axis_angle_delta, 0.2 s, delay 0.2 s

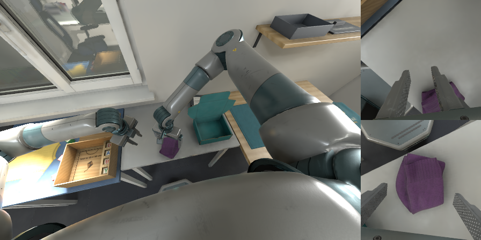R 418 -29 85, 0 0 -100, 60 80 0, 125. L 454 138 140, 14 -10 -98, 79 -58 17, 40. Base. Head -15 56. Camera 124 -17 747, 54 -15 -83, -26 -97 0

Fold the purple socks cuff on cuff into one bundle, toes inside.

right position: -0.3 0.1 -5.4; rotation: 0.06 0.17 -0.98 0.1
left position: 0.0 0.0 0.0
base: 0.0 0.0 0.0
